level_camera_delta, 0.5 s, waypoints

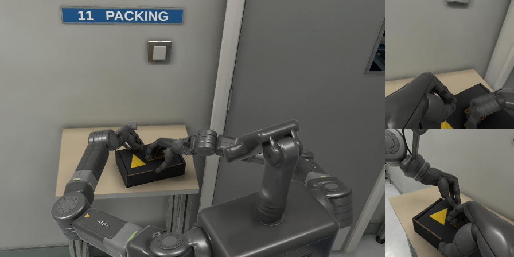R -45 1082 1139, -49 85 -18, -58 -17 80, 47, tips 15 16 124, 21 78 126, 4 78 125, -12 78 121, -28 80 109. L -100 1071 1212, 59 78 20, 21 9 -97, 0, tips 14 -39 123, 21 -48 125, 4 -51 125, -13 -51 122, -27 -53 109. Base. Camera 2008, 5 63 78, 100 -8 0

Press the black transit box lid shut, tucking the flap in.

R501497498497500499515t500490500i500510500m500509500r498510501l500510500 L500493498500500500501t501505501i501490502m499492501r500496500l499493501 B500500500
